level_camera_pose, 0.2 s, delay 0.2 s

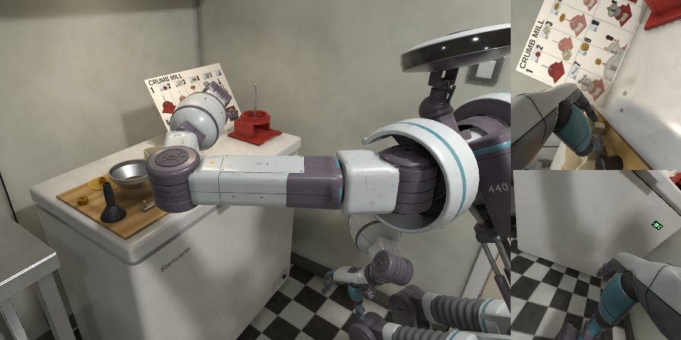R 291 907 795, 0 100 0, -64 0 77, 119, tips 21 -14 152, 30 130 154, 6 130 155. L -257 528 1152, -37 90 -23, 54 1 -84, 18, tips 21 -31 153, 23 -85 155, 9 -54 93. Base. Camera 1428, 0 47 88, 100 -1 0
R573727449500600500436500577119t500500500i500500500m500500500 L436632538463590477554501416018t500500500i500500500m500500500 B500500500

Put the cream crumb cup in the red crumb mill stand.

L436632538463590477554501416011t500496500i500506500
